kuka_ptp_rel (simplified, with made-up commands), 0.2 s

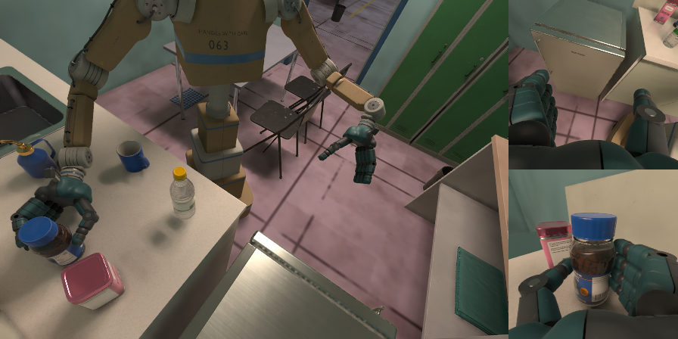R joints -11 46 78 48 13 90, 544 -637 1009, 97 -21 -9, -21 -98 -1, 71, tips 0 -50 180, 43 47 184, 14 47 184, -14 47 184, -43 47 184. L joints 14 43 83 88 -67 43, 591 325 1029, 48 -65 -58, -70 -69 19, 156, tips 0 95 181, 43 -92 184, 14 -92 184, -14 -92 184, -43 -92 184. Torso joints 662. Camera 933 -344 1690, -51 37 -78, 40 90 16

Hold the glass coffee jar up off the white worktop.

R: PTP_REL {A1 -2.30, A2 1.63, A3 4.31, A4 1.94, A5 0.15, A6 -1.06}
R: GRIP(54.9)
L: PTP_REL {A1 3.03, A2 -0.53, A3 -0.73, A4 -0.05, A5 -3.82, A6 -7.55}
L: GRIP(139.3)
L: SET_thumb({thumb_x 0.0, thumb_y -7.2, thumb_z 0.4})
L: SET_index({index_x 0.0, index_y 7.5, index_z 0.2})
L: SET_middle({middle_x 0.0, middle_y 7.5, middle_z 0.2})
L: SET_ring({ring_x 0.0, ring_y 7.5, ring_z 0.2})
L: SET_little({little_x 0.0, little_y 7.5, little_z 0.2})
